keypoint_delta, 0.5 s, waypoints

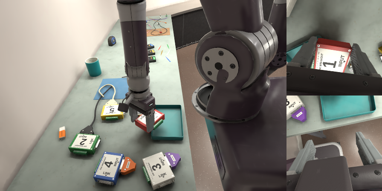R 188 417 458, -58 81 6, 11 0 99, 86. L -52 484 472, -4 100 -4, -73 0 68, 69. Camera 555, -6 61 79, 100 10 0

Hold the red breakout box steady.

R475507504 L541497503542500523450499489
